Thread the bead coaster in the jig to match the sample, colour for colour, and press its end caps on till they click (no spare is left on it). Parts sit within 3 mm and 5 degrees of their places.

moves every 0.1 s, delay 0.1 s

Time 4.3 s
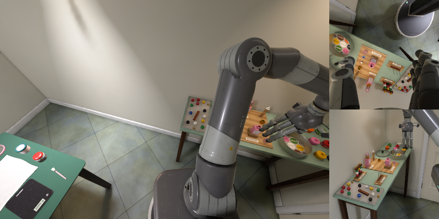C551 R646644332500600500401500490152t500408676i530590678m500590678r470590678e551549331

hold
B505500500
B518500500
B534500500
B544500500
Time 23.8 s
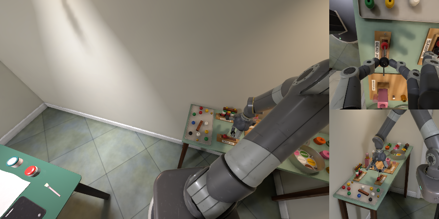C551 R615697361500600500529500596021t500476675i530608670m500521677r470594676e589549306

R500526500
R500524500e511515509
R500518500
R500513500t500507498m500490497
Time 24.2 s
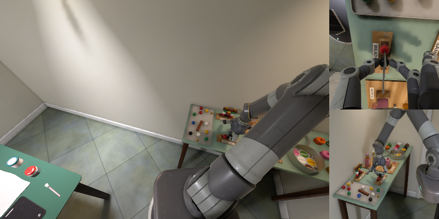C551 R615709361500600500528500596021t500476675i530608670m500521677r470594676e593556311

R499508500t500502499m500497499
R500504500t500499500m500501500
Rt500498500m500502500
Rt500497500m500503500
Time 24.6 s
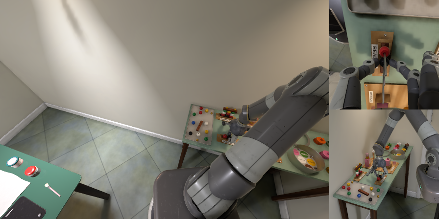C551 R615712361500600500528500596024t500475675i530608670m500523678r470594676e595558313

Rt500497500
R499500500i500502499m500502500r500504498
Rt500498500i500508494m500502500r500515493
Rt500498500i500511492r500522488
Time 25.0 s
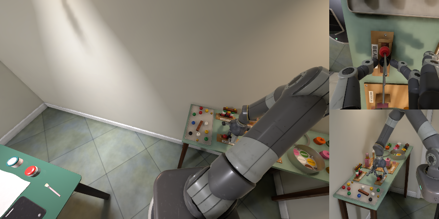C551 R615712361500600500528500596030t500472675i530608670m500526678r470596675e595558313

R500496500i500508494r500519488
R500489500m500501500r500515489
R500476500i500505496r500510492
R500461500
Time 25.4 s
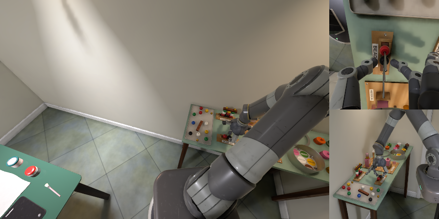C551 R615708360500600500528500596032t500471675i530615665m500527678r470619661e594557312

R492456503500499500500i500505496r500504497
R477463509500497500500i500505496
R466477519499491500500i500505495
R462491529499482500500i500505496
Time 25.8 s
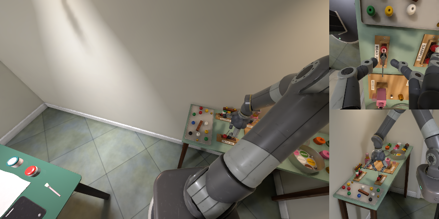C551 R608692364500600501525499597033t500471675i530620661m500527678r470625657e586546306

R462500536499476501500i500505496
R464504538500474501500
R466506538500474500500i500501499
R468507539500474500500i500501499
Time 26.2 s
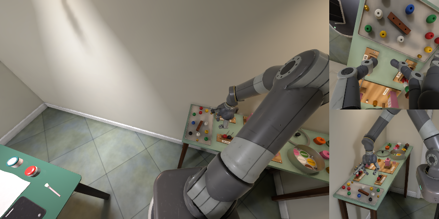C551 R592692379500600500489500599033t500471675i530624658m500527678r470625657e582548312

R470508541500474500500e501520525
R473510542501473500500
R476512543501474500500
R479513545501474500500
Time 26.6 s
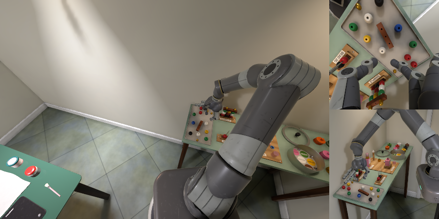C551 R579696397500600500450500587033t500471675i530623658m500527678r470625657e581556324

R484515545501476500500
R492516543501479500500
R497515534501484500500
R500512521501490500500
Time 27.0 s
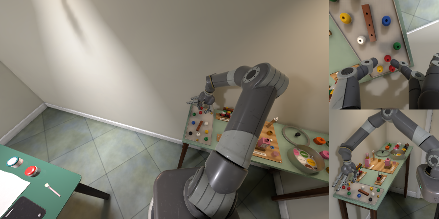C551 R573702416500600500424500565033t500471675i530623658m500527678r470625657e580571337

R502508509
hold
hold
hold
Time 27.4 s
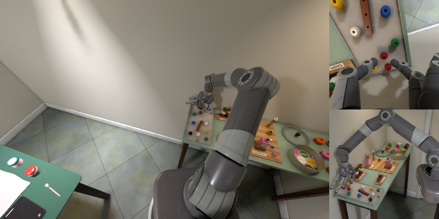C551 R574705419500600500420500560033t500471675i530623658m500527678r470625657e580577341

R500500500
R500502500
R500508501
R499515501
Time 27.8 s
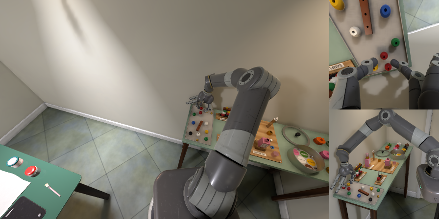C551 R574706420500600500420500560033t500471675i530623658m500527678r470625657e580577341

R500518500
R500518500
R500514500
R500511500t500503500m500496500
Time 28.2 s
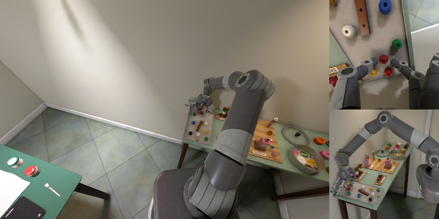C551 R573713420500600500420500560033t500471675i530623658m500527678r470625657e580581343

R500507500t500504500
R500504500m500496500
R500502500t500504500m500496500
Rt500504500m500496500
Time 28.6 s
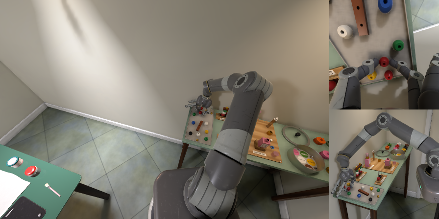C551 R573716420500600500420500560026t500474675i530623658m500524678r470625657e580584344

Rt500501500m500499500
Rt500502499i500501499m500495498r500499501
R500499499t500505498i500497502m500490496r500496504
R500493499t500509497i500493506m500486495r500491507
R500485497500501500500i500491507r500491507e502490494
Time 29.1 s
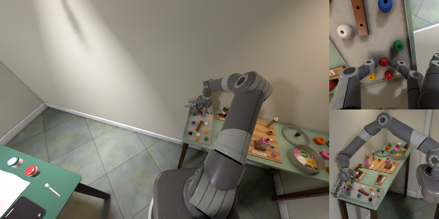C551 R573716420500600500420500560023t500475675i530622660m500522677r470624658e580583344

R503474487500507500500i500493505r500492506e504477486
R507467475500513500500i500494504m500487496r500492506e504465478
R513465466500517500500i500493504r500492505e504460472
R519468461499520500500i500493504r500492505e505462468
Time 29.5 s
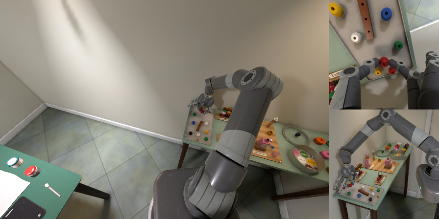C551 R574708416500600501425500566021t500476675i530612668m500521677r470614665e581573338

R524473458499521500500i500493504r500492505
R527477457499521501500i500492504r500492505
R529480457499522501500r500492504
R531482458499522500500i500494503r500495502
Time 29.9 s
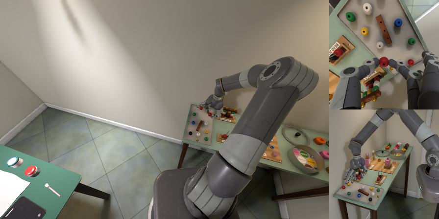C551 R585694396500600501451499587021t500476675i530603673m500521677r470603673e583557323

R531484459499522500500i500494502r500497501
R532486459499522501500r500496502
R533489459499523501500
R533492460499524500500
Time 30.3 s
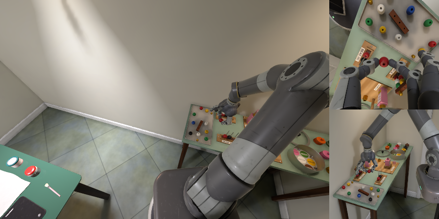C551 R597687380500600501479499598021t500476675i530596676m500521677r470598675e584547309

R531497465499524500500
R526501471499522500500
R518505483500517500500
R510506493500511500500
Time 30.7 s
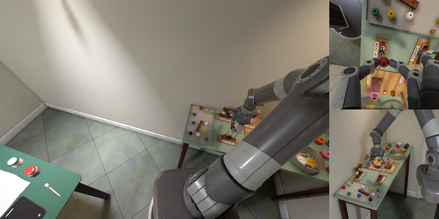C551 R612685363500600500519500598021t500476675i530594676m500521677r470595677e585543301

R503504498499505500500
hold
hold
R500503500
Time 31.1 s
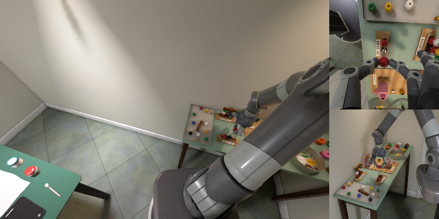C551 R615686361500600500529500596021t500476675i530594676m500521677r470594677e585544301

R500506501
R500506501e506504501
R500506500
R500507499
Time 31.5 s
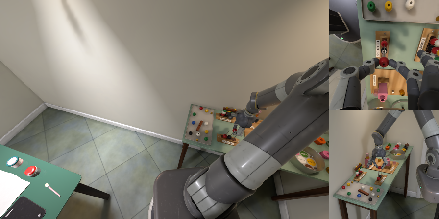C551 R615688361500600500529500596021t500476675i530594676m500521677r470594677e587545302

R499507500
R500507500
R500509500
R500513500
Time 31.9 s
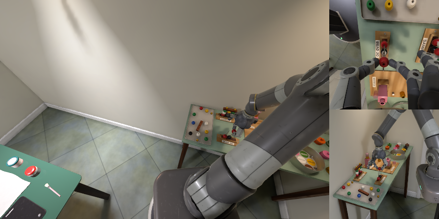C551 R615692361500600500528500596021t500476675i530594676m500521677r470594677e588547303

R500517500
R500520500
R500522500
R500519500
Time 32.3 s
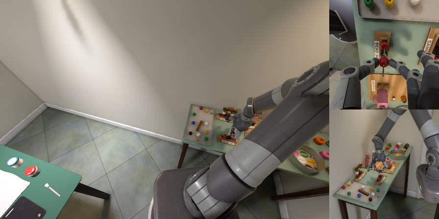C551 R615699361500600500528500596021t500476675i530594676m500521677r470594677e591551307

R499514500t500507498m500491497
R500508500t500502499m500497499
R500504499t500499500m500501500
Rt500498500m500502500
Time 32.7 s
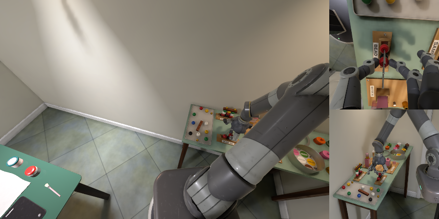C551 R615705361500600500528500596022t500476675i530594676m500521678r470594677e593555310

Rt500497500m500503500
R500500500t500497500
Ri500506498m500503500r500506497
R500499500t500498500i500518491r500517491
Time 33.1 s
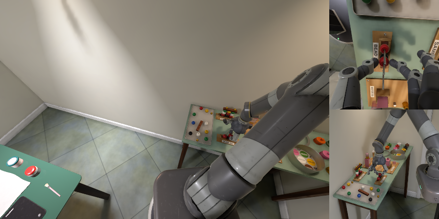C551 R615706361500600500529500596028t500473675i530594676m500524678r470594677e593555310

R500493500i500518490m500502500r500519489
R499484500i500516490r500516490
R499471500500498500500t500499500i500514489r500513490
R499460503500495500500i500511491r500511491
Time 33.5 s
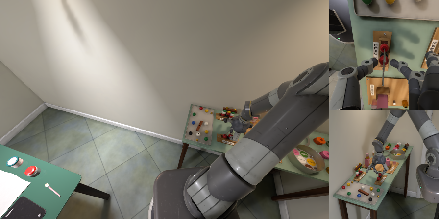C551 R615702361500600500529500596032t500471675i530612667m500527678r470613667e592553309

R494459512499487499500i500508494m500501500r500508493
R488465522499479498500r500505496
R483474531499475498500i500502499
R480482536500474498500
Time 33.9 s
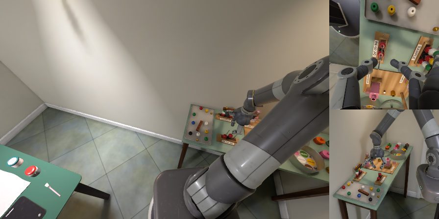C551 R612686366502600500510500600033t500471675i530624657m500527678r470624658e585545304

R479489540500474498500e498506512
R478494541500475498500
R478498541501475498500
R477500541501475499500i500501499
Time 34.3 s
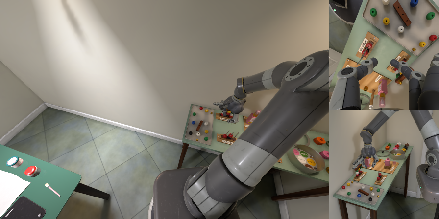C551 R603680383505600501470501596033t500471675i530624658m500528678r470625657e583546309

R477503541501476499500
R478506541502476498500
R478508541502476498500
R478510540502476499500
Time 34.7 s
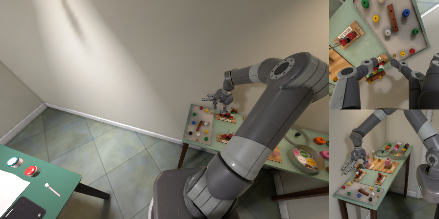C551 R593681401506600504437501578033t500471675i530623658m500528678r470625657e582553319

R479514539502476499500i500502498
R480518539503475499500
R480522537503475499500
R483526533503476499500
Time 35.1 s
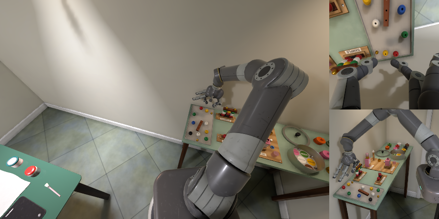C551 R583687418505600509413500549033t500471675i530623659m500528678r470625657e582563330

R487530526503478499500e506532518
R490532519503481500500
R495527510502488500500
R499518503501494500500
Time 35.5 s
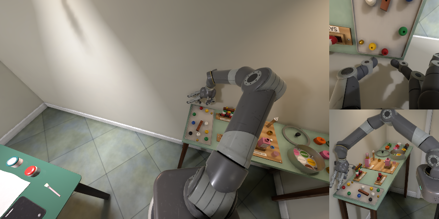C551 R577700430502599513401500517033t500471675i530623659m500528678r470625657e584577339

R500508500
R501502499501500500500
hold
R500500499
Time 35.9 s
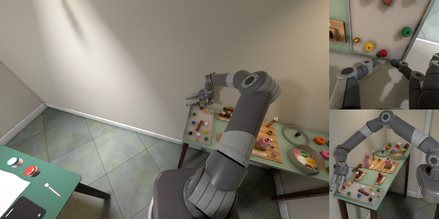C551 R576705431502599514401500512033t500471675i530623659m500528678r470625657e584581340

R500502500
R500508500
R500515500
R500519500
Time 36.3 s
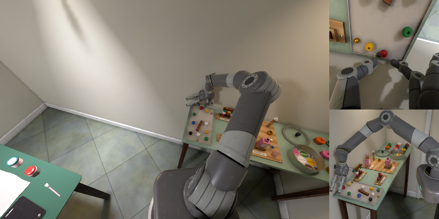C551 R576706431502599514401500512033t500471675i530623659m500528678r470625657e584582341

R500518500
R499514500
R500510500t500503500i500502498m500496500
R500507500t500504500
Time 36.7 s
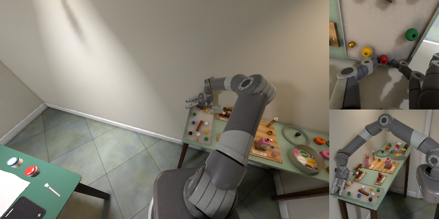C551 R576714431502599514401500512033t500471675i530623659m500528678r470625657e584586343

R500505500m500496500
R500502500t500504500m500496500
Rt500504500m500496500
Rt500504500m500496500
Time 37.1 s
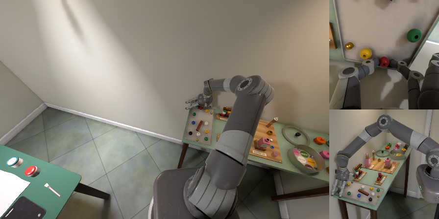C551 R576716431502599514401500512026t500474675i530622659m500524678r470625657e584588343

Rt500501500m500497499
R500499500t500504499i500499500m500491497r500497502
R500493500t500508497i500495504m500486495r500493506
R501485499500502500500i500493506m500486495r500492506
